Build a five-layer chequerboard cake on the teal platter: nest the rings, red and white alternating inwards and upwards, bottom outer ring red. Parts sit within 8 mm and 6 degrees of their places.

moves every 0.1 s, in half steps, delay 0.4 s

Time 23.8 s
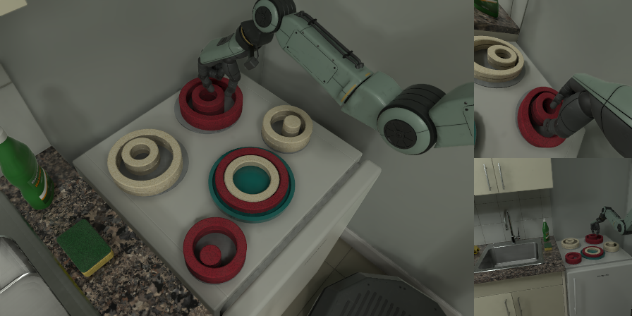C554 R496668426503600498407504538015t519533648i520580650m508552590r486548579e583619358

R499526498
R500522500
R500516500
R500512500t500501500i500498500
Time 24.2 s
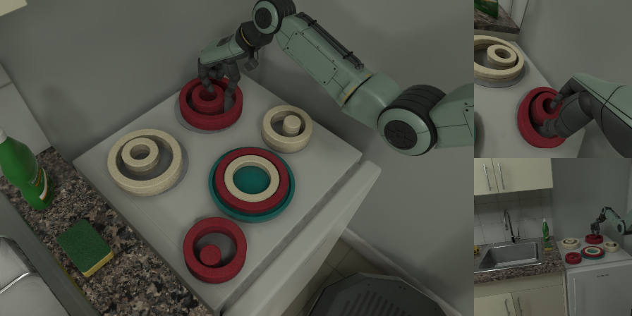C554 R496670426503600499407503538015t519533648i520580650m508552590r486548579e584619358

Rt500504500i500495500
R500502500i500495500
R500502500t500504500i500494500
Rt500504500i500494500
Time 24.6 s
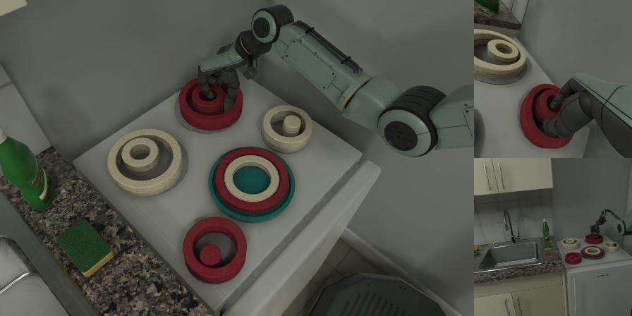C554 R496675426503600499407503537015t519533648i520580650m508552590r486548579e584619358

Ri501494500
Rt500499500i500498500
Rt501503499i501496498m500500499r500500499
R500502500t501505499i501495498m500500496r500500497
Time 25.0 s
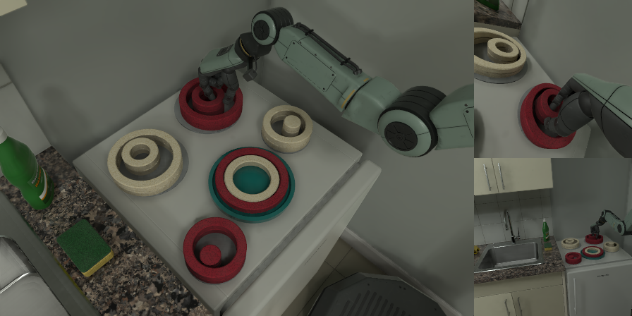C554 R496676426503600499407503538007t519537648i521574650m508552590r486548579e584620358

R500500500t501507499i501495499r500500496
R500492500m500500496
R501484497m500500496r500500497
R508476485t500505499m500500496r500501497
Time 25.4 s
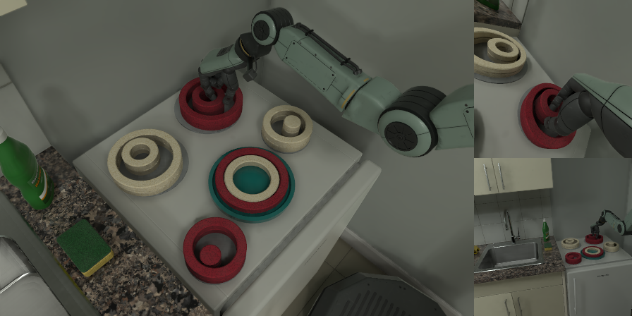C554 R496676426503600499407503538006t519537649i521571650m508552589r486548579e584620358

R515472468t500504499i500494498m500500496
R525478447499502498500
R533484429498504496500t501504499i501494498r500501498
R540490415498504496500
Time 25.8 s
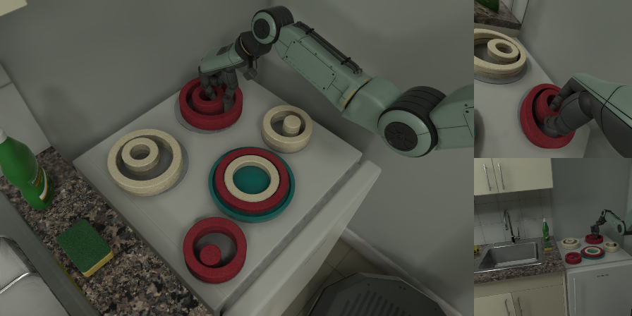C554 R496673425503600499407503538005t520539649i521572651m508552584r486548575e585621357

R542494407497504495500
R543500404497504495500
R542504407497504495500
R543508404496504493500
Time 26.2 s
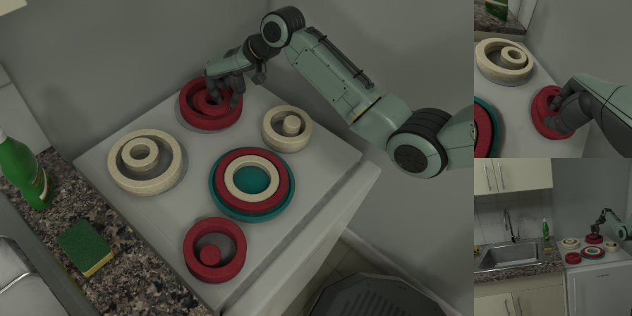C554 R502668412504600499408504539005t519538649i521571650m508553581r486550572e592630346

R542512407496504493500
R540514412495504496500
R536516421496504497500
R531516437498502496500
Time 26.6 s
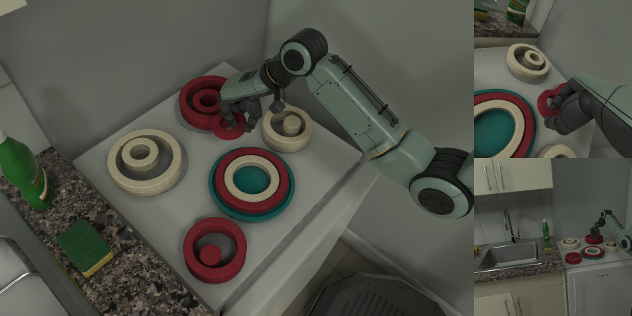C554 R512668391507600498410507543005t519538649i522571650m508552581r486550571e602638332

R523514452498502496500
R513512469
R508508480
R504504491
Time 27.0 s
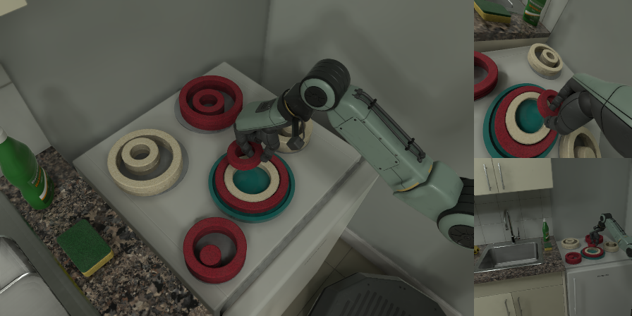C554 R521671372509599496411510545004t519538649i522571650m508552581r486550571e613642321

hold
hold
hold
R497506499
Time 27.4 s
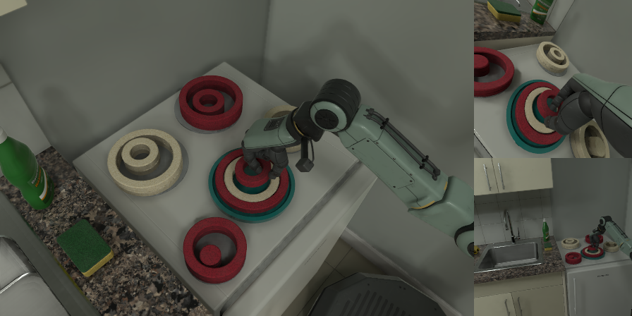C554 R524673366510599495412511546004t519538649i522571650m508552581r486550571e616643318

R496512500499500498500
R497516499
R500516500t501504499i500497499
R502514499t500501500i500499500
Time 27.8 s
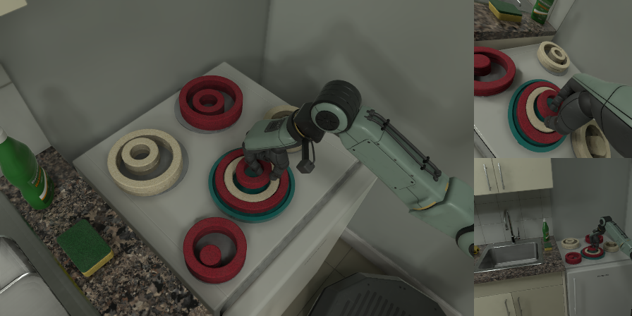C554 R524674366511599495412512546004t519538649i522571650m508552581r486550571e616643318

R500510500t500499500i500501500
R500506500
R500504500t500499500
R500504500t500499500i500501500
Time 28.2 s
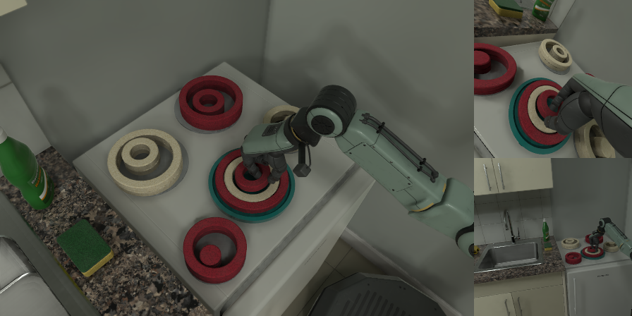C554 R524678366511599495412513546005t519538649i521572650m508552581r486550571e616643318

Rt500497500i499503500
Rt500494500i499508500m500500503r500499503
Rt500495500m500499504r500499505
R500500500t500498500m500498505r500499506
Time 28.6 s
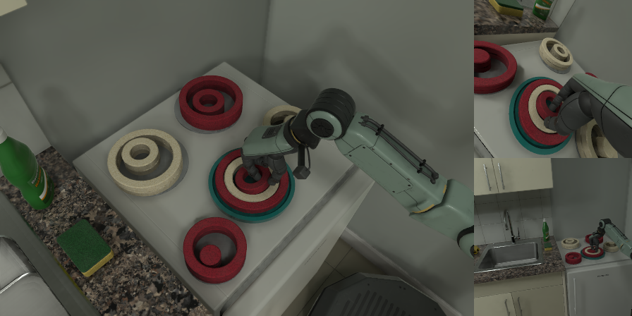C554 R523679366511599495412513546007t519537649i522572650m508552581r486550571e617643318

Rm500499504r500499505
R500498500m500500503
R500488500t500497500i499503500m500501502r500500502
R502476504t501493500i499507500m500501502
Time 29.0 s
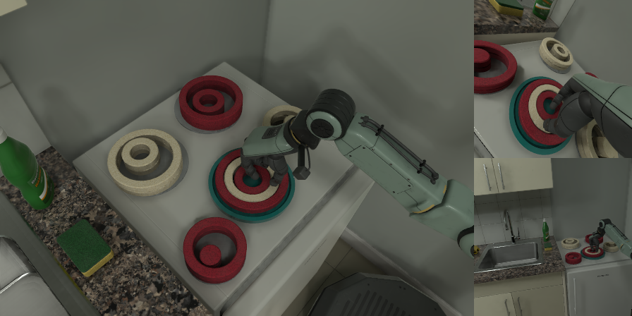C554 R523679366511599495412513546015t519531649i521580650m508551585r486549576e617643318

R508466516501500502500t500490500i499509500m500501502
R516460532502502504500t500492500i499508500
R528462555502502504500t500495500
R536470576503502505500
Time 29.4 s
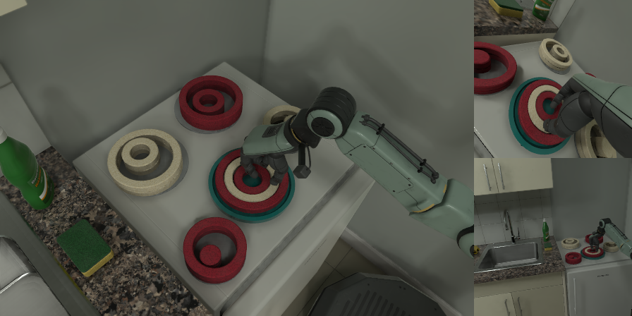C554 R524676366511599495412512546019t519529649i520583650m508552588r486548579e616643318

R544482590504502507500
R545492594505504509500
R544500587504504507500
R541506580505502504500
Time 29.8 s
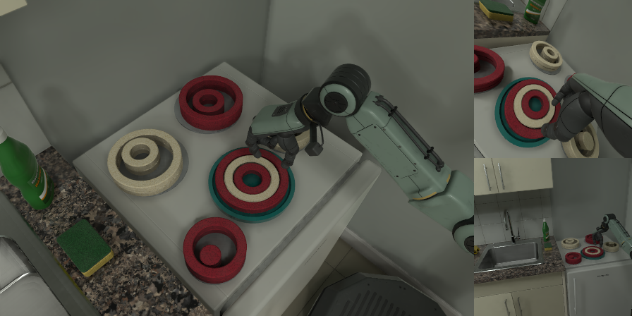C554 R529668378508600496412508547031t519521649i519591650m508552589r486548579e616642321

R534510566505502504500
R525510553
R515508535
R510506520
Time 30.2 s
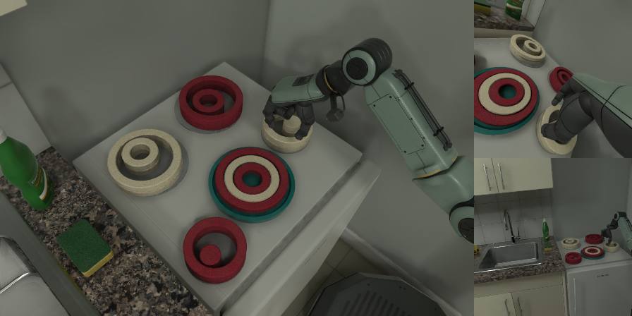C554 R539668398502600499413502549032t519521649i519591650m508552589r486548579e617642326

hold
R501500502501500502500
hold
hold
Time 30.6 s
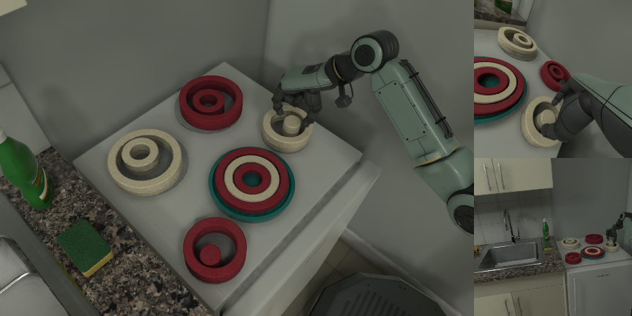C554 R543670406500600499413501550032t519521649i519591650m508552589r486548579e617641329

R500510500
R500518500
R500518500
R500514500
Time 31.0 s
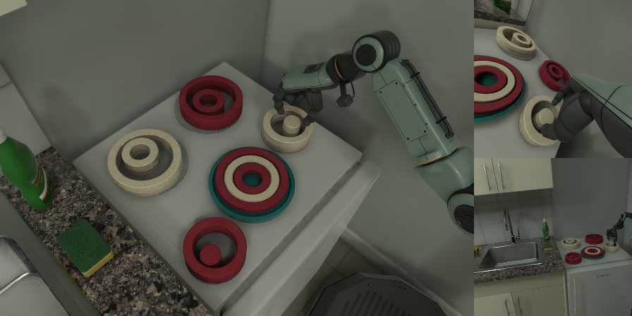C554 R543670407500600500413500550032t519521649i519591650m508552589r486548579e617641329

R500510500
R500506500t500504500i500496500
R500504500t500507500i500493500
hold
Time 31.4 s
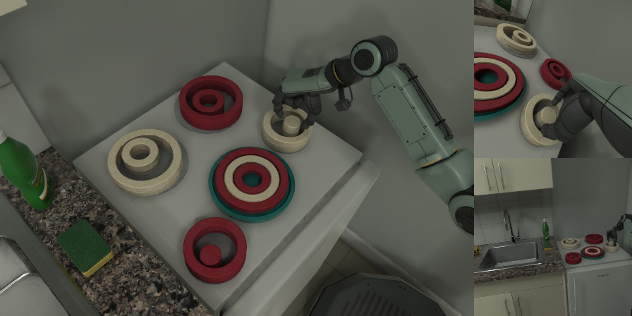C554 R543673407500600500413500550032t519521649i519591650m508552589r486548579e618642328

R500502500t500505500i501493500
Rt500504500i501492500
Rt500500499i500496499
Rt500504499i500494498m500500498r500500498
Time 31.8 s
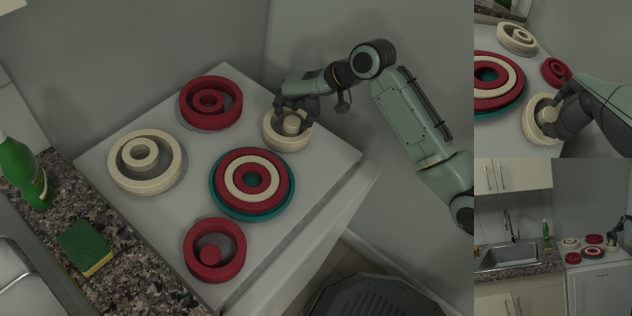C554 R543675407500600500413500550023t519527649i519586651m508552589r486548579e618642328

Rt501505499i501496499m500500496r500500496
Rt501507499i501496499
Rm500500496r500500497
R500494500i500495499m500500496r500501497
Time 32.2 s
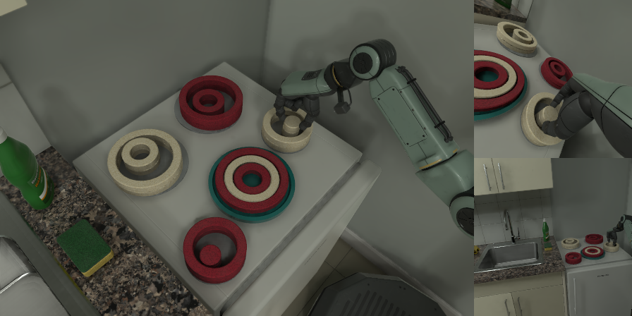C554 R543675407500600500413500550022t519526649i520582650m508552589r486548579e618642328

R498488496
R491482487
R482482473500498500500
R472488458500496500500
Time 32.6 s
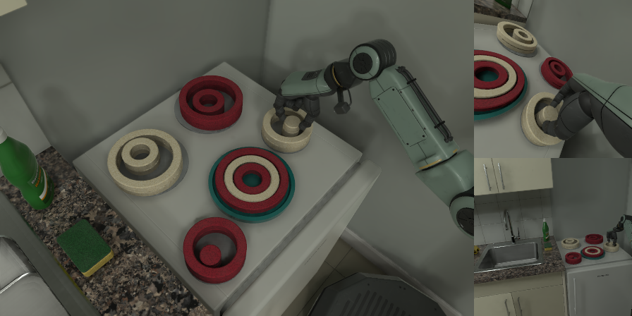C554 R543674407500600500413500550020t520528648i520582650m508552583r486549574e618642328

R463492445500494500500
R456496435500492500500
R450500429500492500500
R448506425500490500500
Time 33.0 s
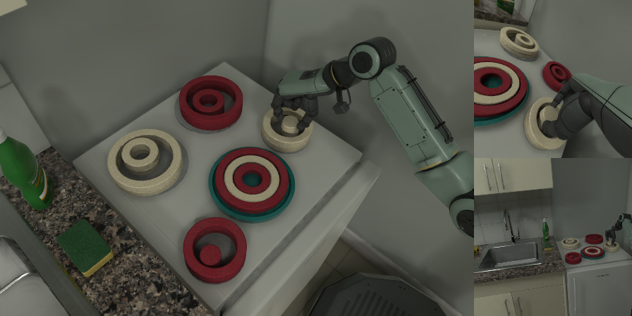C554 R539671401500600500413500548020t520528648i520582650m508552582r486549573e618642326

R448508425500490500500
R455510433498492501500
R462514443498494501500
R468514456498496501500
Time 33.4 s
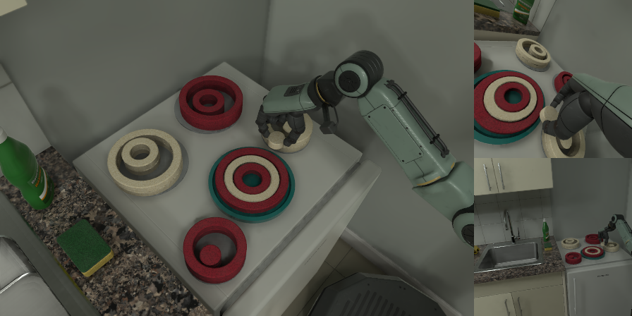C554 R528671386500600501410500543019t520529648i520582650m508552582r486549573e617642322

R476514465500496500500
R484510477
R491506487
R496502493
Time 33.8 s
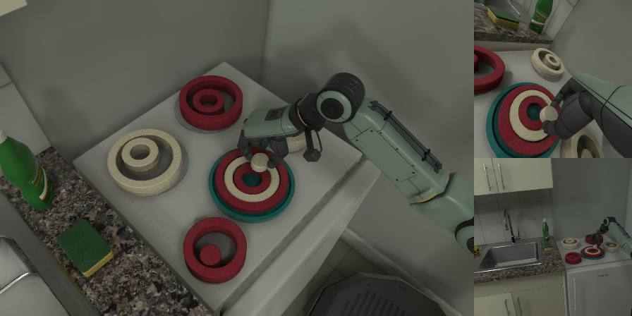C554 R519674373500600500408500538019t520529648i520582650m508552582r486549573e617643319

hold
hold
hold
R500508500
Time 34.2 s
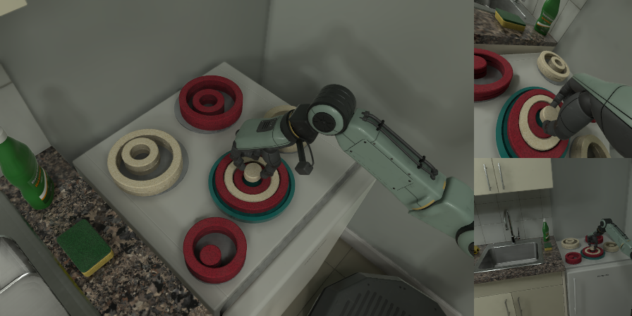C554 R517675369500600501407500537019t520529648i520582650m508552582r486549573e617643318

R500514500t500503500i500497500r500500499
R500516500t500501500i500499500
R500514500t500499500i500500499r500500501
R500510500i500501500r500500501
R500504500t500499500i500501500
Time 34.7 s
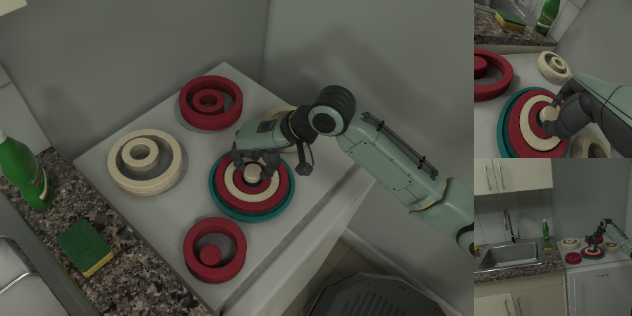C554 R517677369500600500407500537019t520529648i520582650m508552582r486549573e617643318

R500502500t500499500i500501500
R500502500t500497500i499503500
Rt500494500i499507500m500500502r500500502
Rt500494500i500507500m500500503r500499504
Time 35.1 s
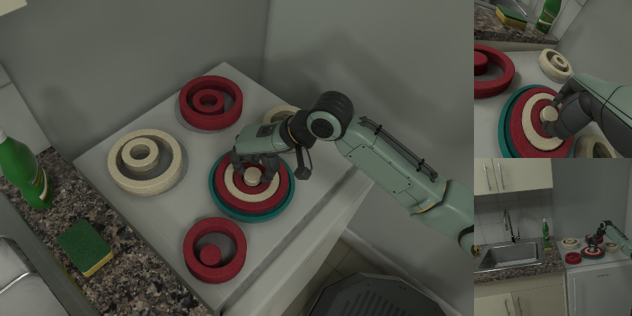C554 R517679369500600500407500537022t520527649i520583650m508552582r486549573e617643318

Rt500496500m500500506r500499505
Rm500500505
R500498500t500504500i500497500m500500504r500500503
R498490501t500508500i500494500
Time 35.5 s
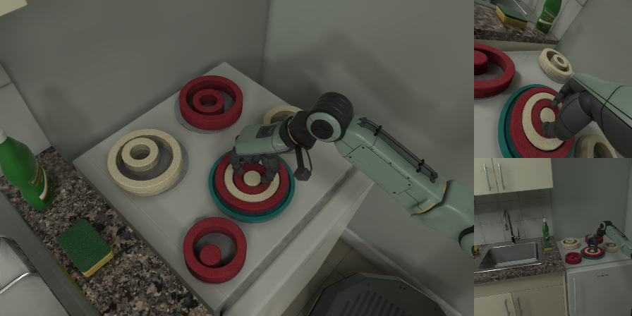C554 R517680369500600500407500537028t519523649i519588650m508552583r486549574e618643318

R494478501500498500500t500510500i500491500
R478470505500496500500t500504500i500495500
R457468508501494502500t500503500i500495500
R432476512501492502500t500503500i501496500
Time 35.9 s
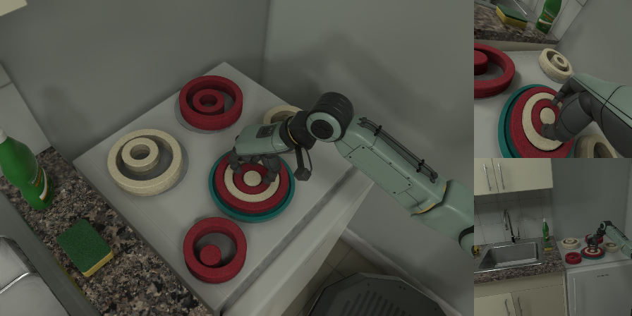C554 R517679369500600500407500537029t519523649i520590650m508552589r486548579e617643318

R414484517499488503500
R402490519500486504500i500497499r500500499
R400496520500486504500t500504499i500495499m500500497r500500497
R404502518500486504500t500500499i499500500m500500501r501500500
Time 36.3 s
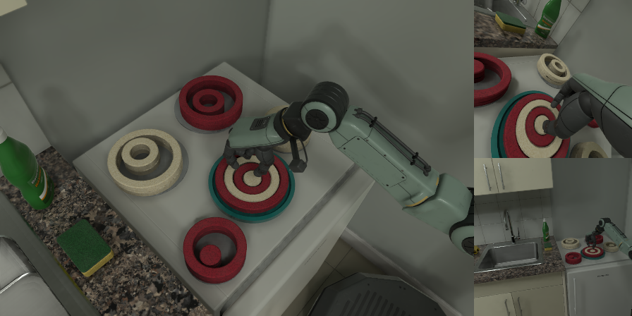C554 R510673370499600501406499534019t519529649i520582650m508552589r486549580e609641323

R412506516501488506500t500503500i500497500m500500499r500500499
R429510514503490505500t500502500m500500498r500500498
R446510509502494504500m500500496r500500496
R465508507t500498500i500503500m499500502r500500502
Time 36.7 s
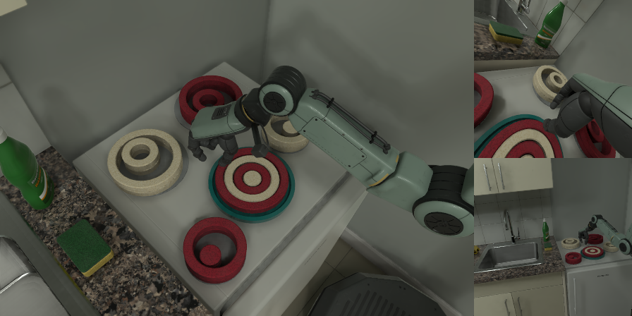C554 R488671374498600500403498524012t520533648i521577649m508552587r486549578e591634332

R479506504499498503500m499500503
R492504502
R496502502501500502500m500501501
R500500500
